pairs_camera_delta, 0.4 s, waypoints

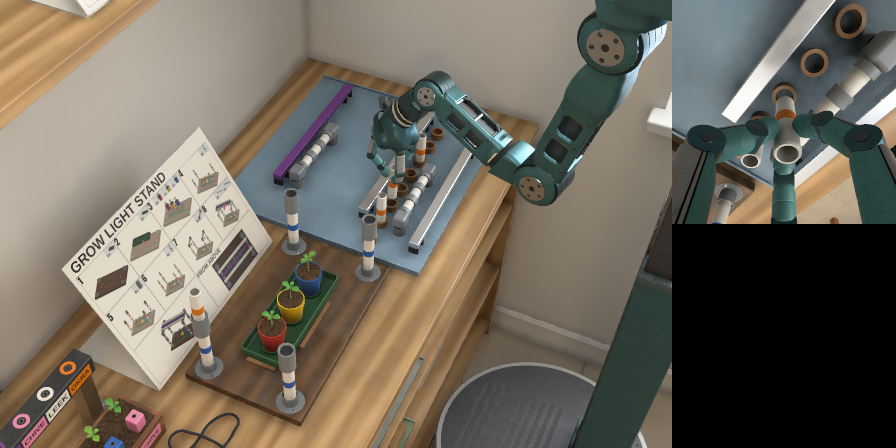R 121 -110 1812, 0 70 72, 95 21 -21, 15, tips 0 -13 152, 15 8 152, -15 9 152. Base. Camera 1327, 0 -70 -71

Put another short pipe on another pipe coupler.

position x=-40 y=-38 z=-75 rotation rx=+0.0 ry=-4.5 rz=-4.4 grip=-14 thumb thumb_x=+0 thumb_y=+14 thumb_z=-7 index index_x=-18 index_y=-11 index_z=-11 middle middle_x=+18 middle_y=-11 middle_z=-10 | base forward=+0 left=+0 turn_left=+0.0
